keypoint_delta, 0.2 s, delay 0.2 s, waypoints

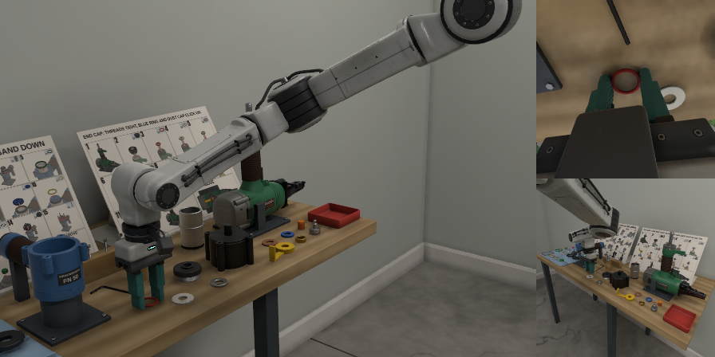R -243 540 1074, 0 100 0, 66 0 75, 35. Camera 555, -1 28 96, 100 3 0

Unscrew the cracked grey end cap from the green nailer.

R499504501491500487511501511
